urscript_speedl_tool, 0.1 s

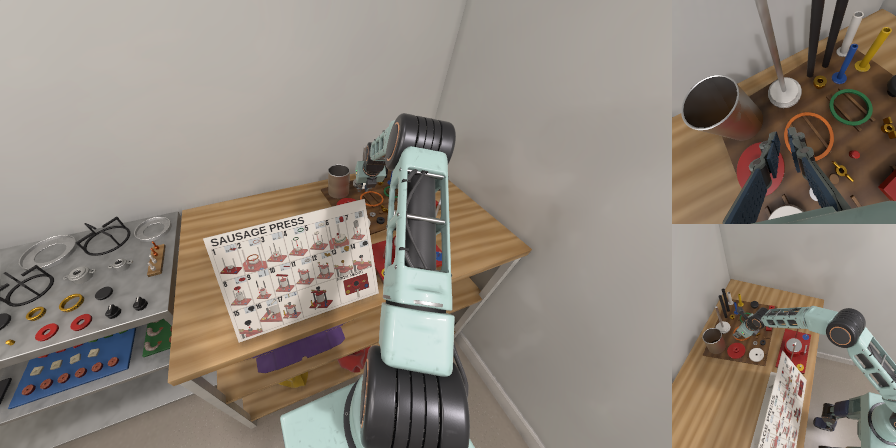R 112 619 842, -5 84 54, 100 0 10, 17. Base. Camera 709, 0 70 71, 100 0 0

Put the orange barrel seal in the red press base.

speedl(in_tool([-0.026, 0.012, 0.074, 0.04, 0.11, -0.02]), a=5)
rq_move(223)
set_base([0.000, 0.000, 0.00])
